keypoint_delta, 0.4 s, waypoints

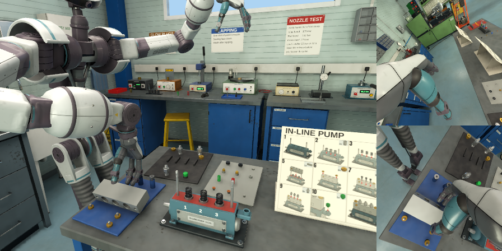R -253 447 726, -23 83 -51, 35 56 75, 73, tips 22 11 153, 34 104 155, 9 104 155. L 217 -98 1192, -1 100 0, -99 -1 10, 119, tips 21 14 152, 30 -130 154, 6 -130 154. Base. Camera 540, -1 32 95, 100 3 0

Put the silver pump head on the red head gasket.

R495541495501497496502502504t500500500m500500500 L500500500 B500500500
